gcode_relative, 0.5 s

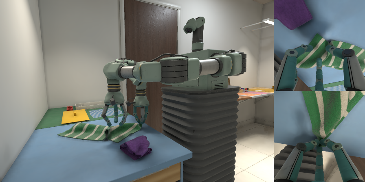R 375 -78 844, 0 0 -100, -30 -95 0, 3, tips 0 -8 147, 8 6 148, -10 6 149. L 548 -13 885, 0 1 -100, 99 14 0, 42, tips 0 29 147, 25 -15 146, -25 -15 146. Base. Camera 734 607 1104, -44 -89 -11, -90 44 -2

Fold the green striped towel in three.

T1 G91 G1 X0.0 Y0.0 Z0.0 A0.0 B0.0 C0.0 S30.4
T2 G91 G1 X-2.2 Y2.2 Z-20.4 A0.1 B0.2 C-33.1 S42.0
